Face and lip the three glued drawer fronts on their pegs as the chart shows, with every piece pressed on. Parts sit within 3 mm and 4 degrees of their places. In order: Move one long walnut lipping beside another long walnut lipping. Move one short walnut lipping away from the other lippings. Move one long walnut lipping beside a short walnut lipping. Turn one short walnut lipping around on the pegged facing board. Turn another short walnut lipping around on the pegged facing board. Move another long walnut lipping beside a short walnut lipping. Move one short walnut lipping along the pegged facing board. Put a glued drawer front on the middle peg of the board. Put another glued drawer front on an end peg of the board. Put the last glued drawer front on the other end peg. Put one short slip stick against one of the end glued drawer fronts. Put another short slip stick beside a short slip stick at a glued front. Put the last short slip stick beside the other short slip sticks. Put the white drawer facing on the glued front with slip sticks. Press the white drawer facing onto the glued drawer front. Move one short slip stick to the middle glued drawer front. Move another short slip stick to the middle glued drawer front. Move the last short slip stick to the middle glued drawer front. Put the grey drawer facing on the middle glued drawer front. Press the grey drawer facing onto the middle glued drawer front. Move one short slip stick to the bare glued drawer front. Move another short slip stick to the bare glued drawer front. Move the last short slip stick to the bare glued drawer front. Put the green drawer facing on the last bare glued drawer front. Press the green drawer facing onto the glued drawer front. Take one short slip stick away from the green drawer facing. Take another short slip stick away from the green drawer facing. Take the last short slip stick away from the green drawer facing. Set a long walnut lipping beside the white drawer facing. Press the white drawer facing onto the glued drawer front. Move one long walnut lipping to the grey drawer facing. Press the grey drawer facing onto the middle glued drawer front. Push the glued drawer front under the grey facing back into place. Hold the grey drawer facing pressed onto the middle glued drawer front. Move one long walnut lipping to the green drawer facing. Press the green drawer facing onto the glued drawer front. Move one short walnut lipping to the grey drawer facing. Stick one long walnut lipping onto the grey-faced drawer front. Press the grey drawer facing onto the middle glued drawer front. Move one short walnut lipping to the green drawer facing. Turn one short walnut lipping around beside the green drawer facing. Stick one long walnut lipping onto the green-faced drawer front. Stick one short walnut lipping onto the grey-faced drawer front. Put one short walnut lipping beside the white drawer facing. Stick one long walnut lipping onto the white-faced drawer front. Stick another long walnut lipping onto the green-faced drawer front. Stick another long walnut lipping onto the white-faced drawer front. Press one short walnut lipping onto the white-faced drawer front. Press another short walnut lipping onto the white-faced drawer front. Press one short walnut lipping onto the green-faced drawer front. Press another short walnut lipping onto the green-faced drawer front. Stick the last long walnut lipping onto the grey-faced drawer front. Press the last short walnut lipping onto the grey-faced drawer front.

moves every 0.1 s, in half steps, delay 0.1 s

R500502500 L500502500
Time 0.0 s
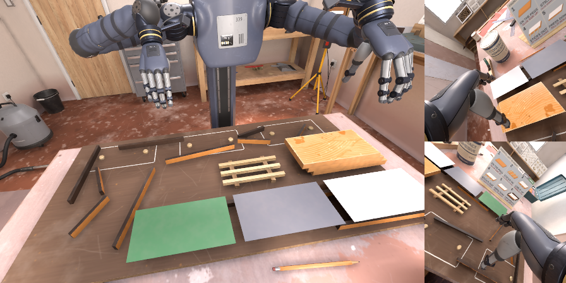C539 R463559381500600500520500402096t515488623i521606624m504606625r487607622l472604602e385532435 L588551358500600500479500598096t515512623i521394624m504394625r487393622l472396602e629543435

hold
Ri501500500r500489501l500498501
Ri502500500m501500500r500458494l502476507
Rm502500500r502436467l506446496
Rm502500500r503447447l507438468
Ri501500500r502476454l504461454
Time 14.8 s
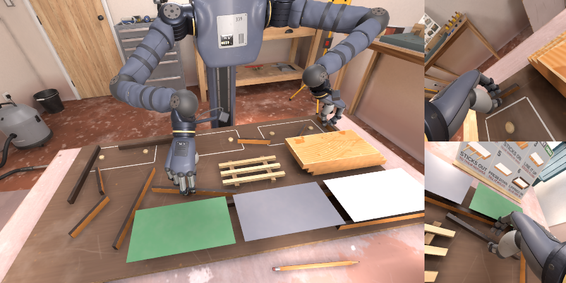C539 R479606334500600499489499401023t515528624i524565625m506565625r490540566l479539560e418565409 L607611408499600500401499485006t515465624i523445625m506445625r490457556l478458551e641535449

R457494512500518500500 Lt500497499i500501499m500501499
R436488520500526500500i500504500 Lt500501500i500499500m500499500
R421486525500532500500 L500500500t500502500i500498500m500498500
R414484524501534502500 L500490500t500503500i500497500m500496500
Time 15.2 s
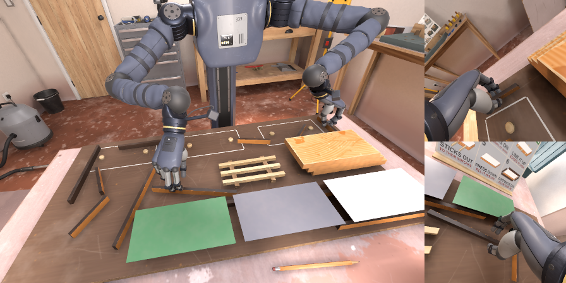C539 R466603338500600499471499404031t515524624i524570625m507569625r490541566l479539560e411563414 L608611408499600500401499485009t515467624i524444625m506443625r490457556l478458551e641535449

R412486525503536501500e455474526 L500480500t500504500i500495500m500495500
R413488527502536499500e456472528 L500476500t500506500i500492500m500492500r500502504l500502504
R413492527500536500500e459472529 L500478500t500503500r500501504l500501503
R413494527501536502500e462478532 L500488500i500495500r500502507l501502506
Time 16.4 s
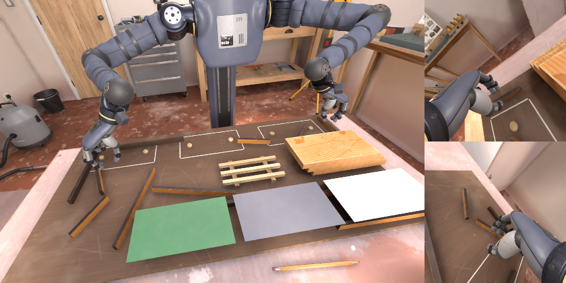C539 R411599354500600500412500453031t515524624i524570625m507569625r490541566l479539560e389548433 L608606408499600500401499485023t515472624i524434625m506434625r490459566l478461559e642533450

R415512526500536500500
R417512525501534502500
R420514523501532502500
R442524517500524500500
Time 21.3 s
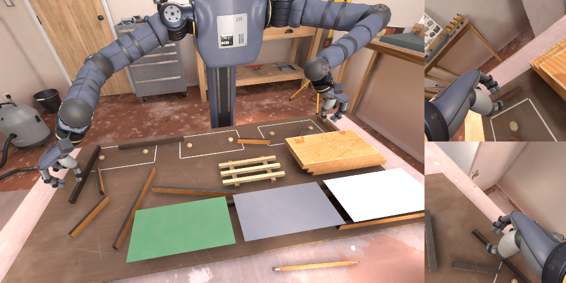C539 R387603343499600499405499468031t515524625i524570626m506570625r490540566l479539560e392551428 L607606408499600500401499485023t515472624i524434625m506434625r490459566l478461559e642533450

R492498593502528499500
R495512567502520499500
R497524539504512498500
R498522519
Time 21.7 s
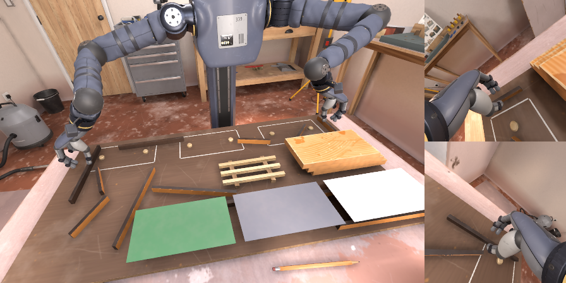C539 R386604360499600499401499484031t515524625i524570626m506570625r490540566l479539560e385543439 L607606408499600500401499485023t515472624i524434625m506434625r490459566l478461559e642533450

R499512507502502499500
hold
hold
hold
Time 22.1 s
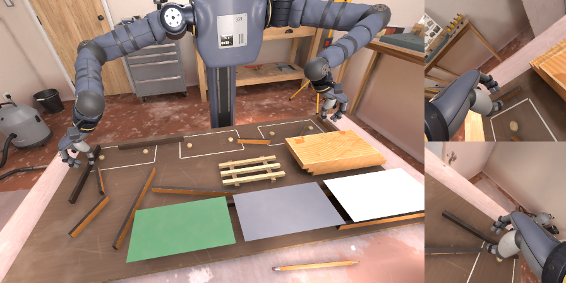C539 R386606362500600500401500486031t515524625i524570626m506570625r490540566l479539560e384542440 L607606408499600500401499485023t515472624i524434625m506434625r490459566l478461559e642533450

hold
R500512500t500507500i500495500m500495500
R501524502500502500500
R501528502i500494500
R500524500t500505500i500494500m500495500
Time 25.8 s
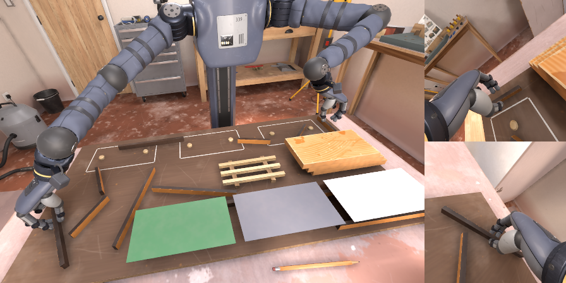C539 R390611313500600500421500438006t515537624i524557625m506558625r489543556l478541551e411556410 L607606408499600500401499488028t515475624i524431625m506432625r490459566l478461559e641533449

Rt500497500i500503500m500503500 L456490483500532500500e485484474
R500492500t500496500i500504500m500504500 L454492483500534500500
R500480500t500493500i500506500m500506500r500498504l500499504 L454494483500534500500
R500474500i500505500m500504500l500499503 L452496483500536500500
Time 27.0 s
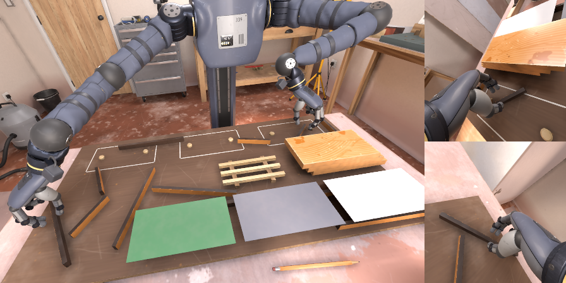C539 R389606313500600500421500438023t515528624i524565625m507565625r490541565l478540558e409555410 L578603397500600500417500556031t515476624i524430625m506431625r490459566l478461559e629530433

L497512499498502501500
Rr500499501 L500504500
Rl500499501
hold
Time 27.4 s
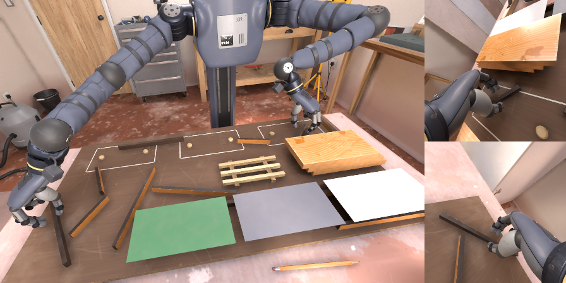C539 R390606313500600500421500438023t515528624i524565625m507565625r490540566l479540559e409555410 L577606396500600500419500559031t515476624i524430625m506431625r490459566l478461559e629532433

hold
L500512500t500494500i500504500m500505500
L501522502501502502500
L501526502i500504500
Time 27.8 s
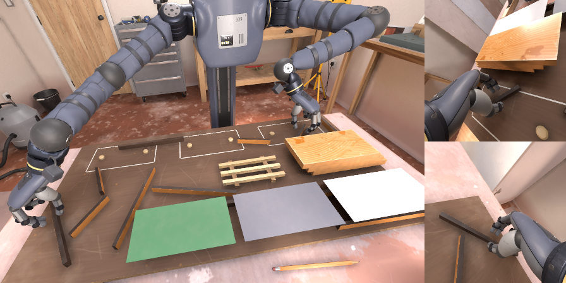C539 R390606313500600500421500438023t515528624i524565625m507565625r490540566l478539560e409555410 L577608396499600500419500559024t515472624i524433625m506434625r490459566l478461559e629533433

L501524502t500496500i500504500m500505500
Lt500496500i500504500m500505500
L500506500i500504500m500505500
Lt500496500i500504500m500505500
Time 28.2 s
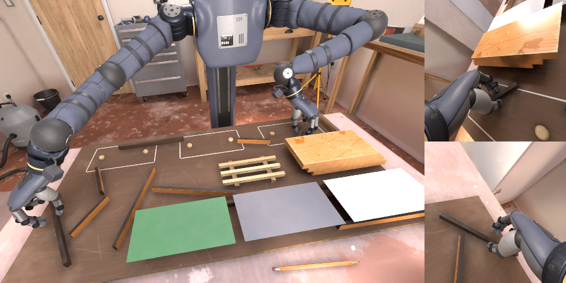C539 R390606313500600500421500438023t515528624i524565625m507565625r490540566l478539560e409555410 L577611396499600500420499559015t515468624i524437625m506439625r490459566l478461559e629534433

L500502500t500496500i500504500m500504500
Lt500496500i500504500m500503500
Lt500501500i500504500m500501500
Lt501493498i499502499m500504498r500500499
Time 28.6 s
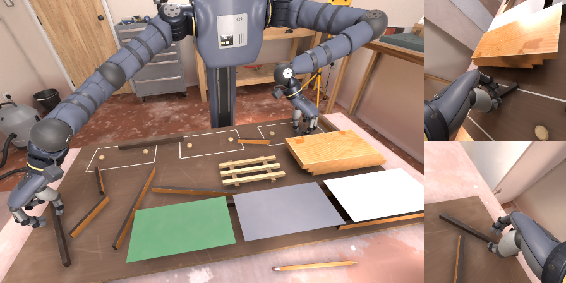C539 R390606313500600500421500438023t515528624i524565625m507565625r490540566l478539560e409555410 L577611396499600500419499559008t515465625i524441625m507442626r490459566l478461559e629535433

L500500500t501485494i499505497m499507496r500500497l501500497
L500486500t502479492i498506497m499509495
L498474501500502500500i499508497m499509496r500500497
L495476503499510498500m499510496r500500497l501500498e502474499
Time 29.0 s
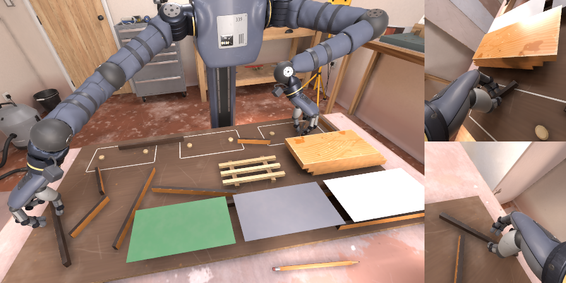C539 R390606313500600500421500438023t515528624i524565625m507565625r490540566l478539560e409555410 L577609396499600500420499559005t516462623i523442624m506443625r490459563l479461557e629534433

L489486505501520497500i499509497l500500498
L482492504502530499500r500500497l500500498
L478498506501534502500r500500497l500500498
L479498508500536500500
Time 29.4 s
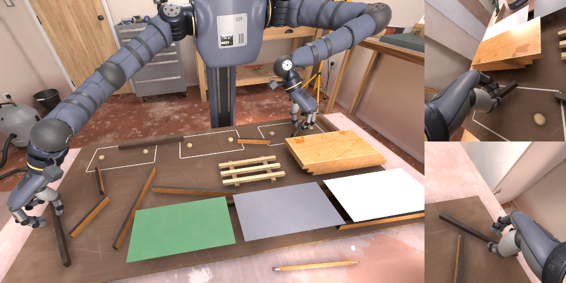C539 R390606313500600500421500438023t515528624i524565625m507565625r490540566l478539560e409554410 L574605397500600501431500572005t516463624i524442625m505444625r490460560l479461555e629530433

L479498508500538500500t501482493r500499497l500499498
L477500507500538500500e511484508
L477500507498536501500e508484507
L478498506498536501500r499499499l500499499e510486511
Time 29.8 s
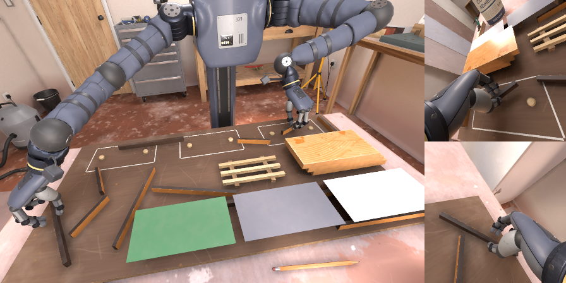C539 R390606313500600500421500438023t515528624i524565625m507565625r490540566l478539560e409555410 L569605399500600501454500589005t515463624i524442625m505444625r490459557l479460552e631528435

L479500508501538502500e511484513
L479502508501538502500
L478502506500536500500t501482493r500499499l500499499
L477500507500536500500
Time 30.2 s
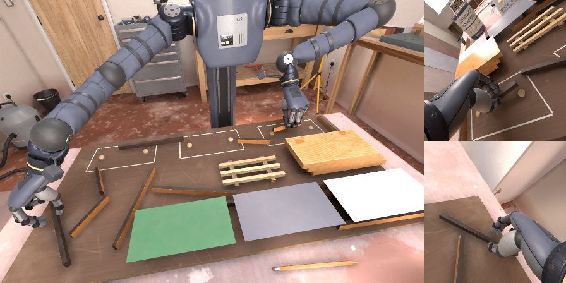C539 R390606313500600500421500438023t515528624i524565625m507565625r490540566l478539560e409555410 L564605400500600500481500598005t515463624i524442625m505444625r490458557l478459552e633526437

L478502509500538500500
L479502508500538500500e506480508
L478502506501536502500
L477502507501536502500
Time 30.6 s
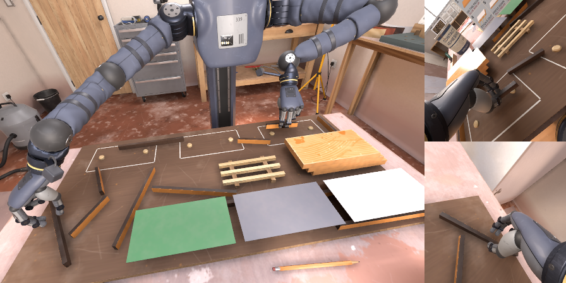C539 R390606313500600500421500438023t515528624i524565625m507565625r490540566l478539560e409555410 L559604402501600500509500600005t515463624i524442625m505444625r490457556l478458551e634523438

L478504506500538500500
L478504506498538501500
L479502508501536502500e507498510
L479502508501536502500e504498507
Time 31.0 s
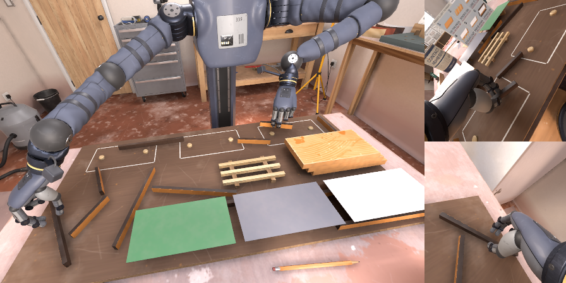C539 R390606313500600500421500438023t515528624i524565625m507565625r490540566l478539560e409555410 L554605403501600500537500593005t515463624i524442625m505444625r490457556l478458551e635521439

L477504507500536500500
L477504507500538500500
L478504506500538500500t500482493m500510495r500499500e496484495
L478504506500536500500e495488494
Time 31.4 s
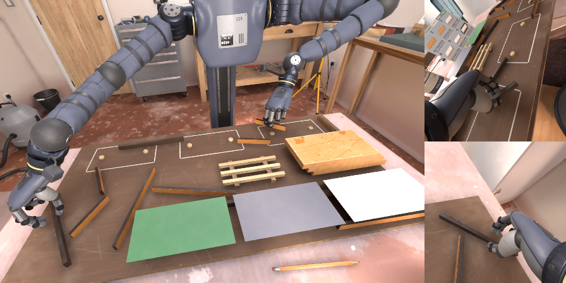C539 R390606313500600500421500438023t515528624i524565625m507565625r490540566l478539560e409554410 L549605405501600500561499579005t515463624i524442625m505444625r490457556l478458551e634520439

L478504509501536502500
L479506508501536502500
L478506506500536500500e480480483
L477506507500538500500e480486483
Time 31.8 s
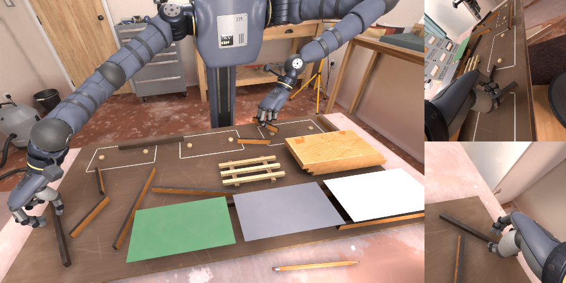C539 R390606313500600500421500438023t515528624i524565625m507565625r490540566l478539560e409554410 L545606406501600500581499559005t515463624i524442624m506444625r490457556l478458551e631516436

L477506507500538500500e476478478
L479508508500538500500e467470474
L478508509501536502500e456462470
L478506506501534502500e447452468
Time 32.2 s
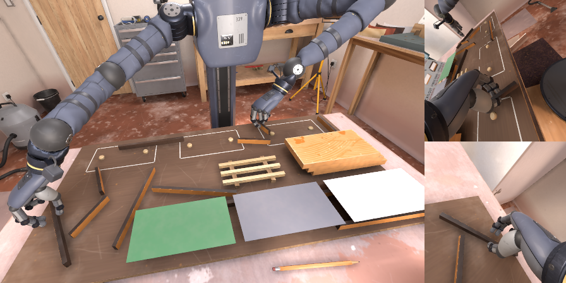C539 R390605313500600500421500438023t515528624i524565625m507565625r490540566l478539560e409554410 L540607408501600500594499534005t515463624i524442624m506444625r490457556l478458551e626513431

L482508504500530500500e446456471
L488518503498520501500e471490481
L493526504500510500500e501528493
L499522503500506500500e514534502
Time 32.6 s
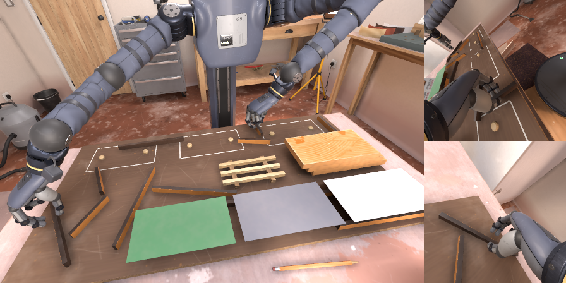C539 R389606313500600500421500438023t515528624i524565625m507565625r490540566l478539560e409554410 L536610408500600500599500515005t515463624i524442624m506444625r490457556l478458551e617509424

Le514520506
hold
hold
L498502501
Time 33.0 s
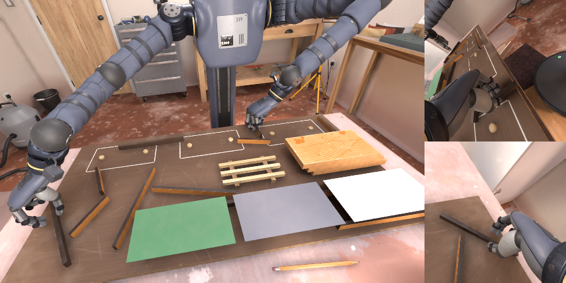C539 R390606313500600500421500438023t515528624i524565625m507565625r490540566l478539560e409555410 L536611408500600500599500514005t515463624i524442624m506444625r490457556l478458551e619512425

hold
R502500504t500496500i499504500m500505500 Lt500486495i499506498m500508496
R507496519500502500500 Lt500495499i500502500m500503499
R514492538500504500500 Lt500501500i500499500m500499500
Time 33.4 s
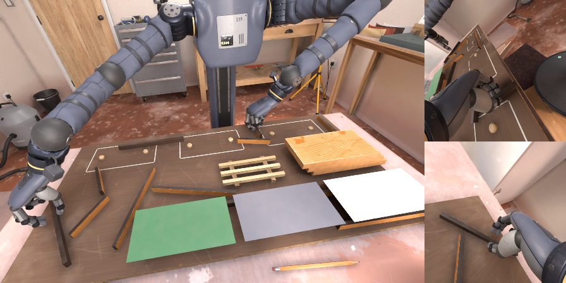C539 R390605314500600500421500438026t515526624i524567625m507568625r490540566l478539560e409555410 L536611408500600500599500514005t515463624i524442625m506444625r490457556l478458551e619512425

R521488561500506500500i500502500e449492550 Lt500502500i500498500m500498500
R527486578502508499500e442484559 L501500502t500503500i500496500m500496500
R530490585502508499500 L501492502t500504500i500495500m500496500e511498508
R533494586502508499500 L499480503t500506500i500494500m500493500r500502503l500502504e518498514
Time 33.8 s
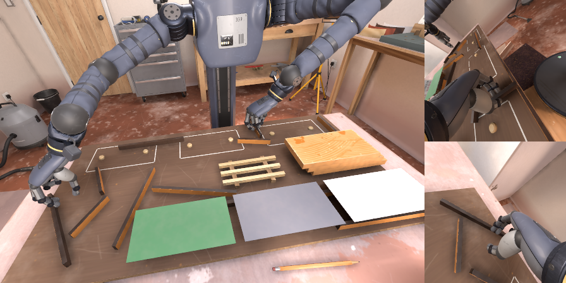C539 R395602328499600499418499442031t515524624i523570625m507570625r490540566l478539560e399554420 L536611409500600500599500514011t515466624i524439625m506441625r490457556l478458551e619512425

R531500587502508499500 L501476502i500497500r500501503l500501503e519496515
R528506580501508497500 L500478500i500498500r500502506l501502506e515494513
R521518557 L498488501r500501503e508496507
R512528530502502499500 Lt500501500l500500503
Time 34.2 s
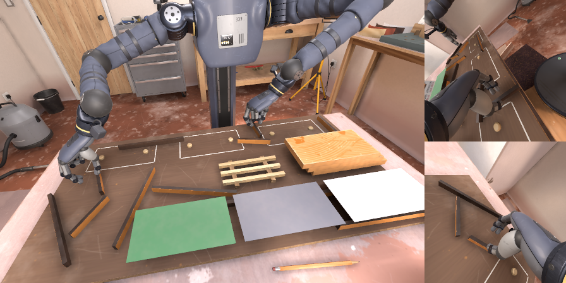C539 R401602345500600499415499447031t515524624i523570625m507570625r490540566l478539560e390549432 L536606409500600500599500514021t515471624i524435625m506435625r490459561l478460555e622512428

R503524512 Lr500500502l500500502
R502510504 Ll500500502
Lr500500502l501501502
Lr500500502
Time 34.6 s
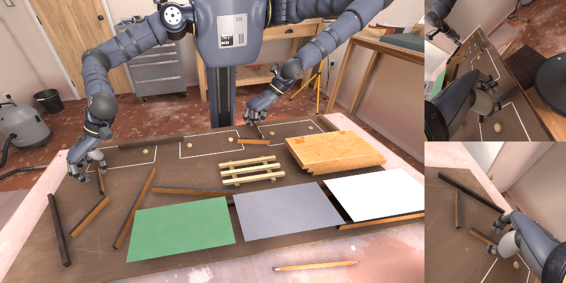C539 R402606348500600500415500447031t515524624i523570625m507570625r490540566l478539560e388548434 L536606409500600500599500514022t515472624i524435625m506434625r490459563l478460558e622512428

Lr500500502
hold
R500504500t500504500i500496500m500496500 Lr500501501
R501514502t500505500i500495500 Lr500501501
R499524503500502500500t500505500i500495500m500496500
